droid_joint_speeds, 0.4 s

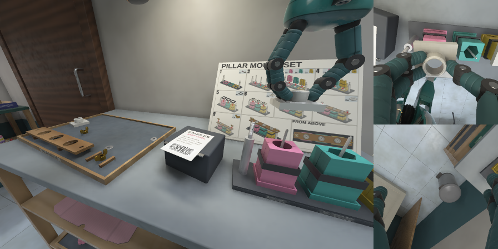R joints 98 99 -54 118 120 -107 -16, 331 -335 317, 0 0 -100, 42 91 0, 126, tips 0 -75 146, 12 74 147, -12 74 147. L joints 102 44 -69 93 -81 96 5, 464 55 195, -1 0 -100, 39 -92 0, 23, tips 0 21 145, 12 -20 147, -12 -19 147. Torso joints 472. Base. Head 40 22. Camera 179 60 221, 71 60 -37, 64 -76 0

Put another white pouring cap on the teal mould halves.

[0.00, -0.01, 0.00, 0.00, 0.00, 0.00, 0.01, 0.00, 0.000, 0.000, 0.000, 0.000, 0.000, 0.000, 0.000, 0.000, 0.000, 0.09, -0.56, -0.10, -0.57, -0.12, -0.07, -0.09, 0.93, 0.000, 0.000, 0.000, 0.000, 0.000, 0.000, 0.000, 0.000, 0.000, 0.000, 0.000, 0.000, 0.000, 0.00, 0.00]
